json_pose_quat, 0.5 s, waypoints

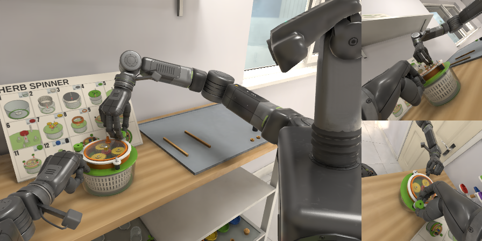R 575 -173 131, 0 -1 -100, 1 100 -1, 18, tips 14 27 125, 24 60 126, 7 60 126, -10 40 66, -21 39 59. L 578 -9 96, 15 -76 -64, -12 63 -77, 0, tips 21 -44 80, 17 -51 125, 6 -44 74, -10 -40 66, -22 -39 60. Base. Camera 182 385 467, 30 -86 -40, -94 -34 2
{"right": {"position": [0.575, -0.173, 0.131], "rotation": [0.002, -0.007, -1.000, 0.003], "gripper": 0.018, "thumb": [0.014, 0.027, 0.125], "index": [0.024, 0.060, 0.126], "middle": [0.007, 0.060, 0.126], "ring": [-0.010, 0.040, 0.066], "little": [-0.021, 0.039, 0.059]}, "left": {"position": [0.578, -0.009, 0.096], "rotation": [0.042, -0.084, 0.901, -0.423], "gripper": 0.000, "thumb": [0.021, -0.044, 0.080], "index": [0.017, -0.051, 0.125], "middle": [0.006, -0.044, 0.074], "ring": [-0.010, -0.040, 0.066], "little": [-0.022, -0.039, 0.060]}, "base": [0.000, 0.000, 0.000]}

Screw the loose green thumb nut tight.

{"right": {"position": [0.575, -0.174, 0.131], "rotation": [-0.002, -0.492, -0.871, 0.000], "gripper": 0.000, "thumb": [0.019, 0.060, 0.112], "index": [0.020, 0.042, 0.119], "middle": [0.005, 0.044, 0.118], "ring": [-0.010, 0.040, 0.061], "little": [-0.020, 0.041, 0.055]}, "left": {"position": [0.578, -0.010, 0.091], "rotation": [0.042, -0.085, 0.903, -0.420], "index": [0.017, -0.050, 0.124], "middle": [0.006, -0.043, 0.074], "ring": [-0.010, -0.041, 0.067], "little": [-0.022, -0.039, 0.059]}}
